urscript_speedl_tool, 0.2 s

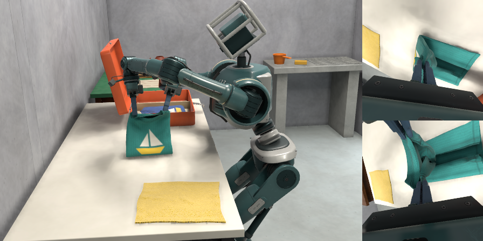R -85 514 1756, -29 87 -39, -12 37 92, 2. L -212 512 1727, 8 95 -31, -11 31 94, 7. Base. Camera 688, -1 31 95, 100 3 0

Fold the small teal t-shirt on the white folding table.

speedl(in_tool([-0.002, 0.147, 0.008, 0.04, 0.03, 0.05]), a=5) # right
rq_move(255) # right
speedl(in_tool([0.010, 0.130, 0.025, 0.04, 0.03, -0.02]), a=5) # left
rq_move(239) # left
set_base([0.000, 0.000, 0.00])
